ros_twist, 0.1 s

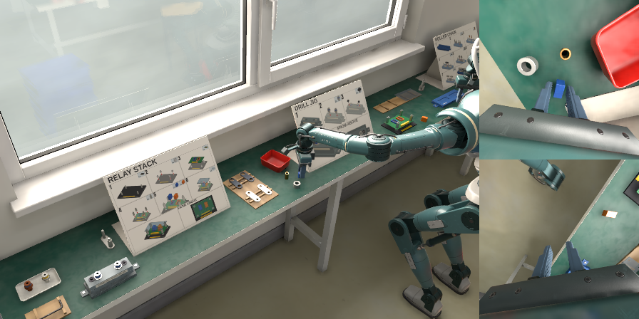R 301 -319 130, 1 0 -100, 72 70 0, 28. L 433 606 24, -1 1 -100, 85 -53 -1, 28. Base. Camera -602 1675 1229, 64 -46 -61, -58 -81 0

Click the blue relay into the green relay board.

right_twist: {linear: {x: 0.000, y: 0.000, z: 0.000}, angular: {x: 0.00, y: 0.00, z: 0.00}}
right_gripper: {position: 0.028}
left_twist: {linear: {x: 0.000, y: 0.000, z: 0.000}, angular: {x: 0.00, y: 0.00, z: 0.00}}
left_gripper: {position: 0.028}
cmd_vel: {linear: {x: 0.000, y: 0.000}, angular: {z: 0.00}}
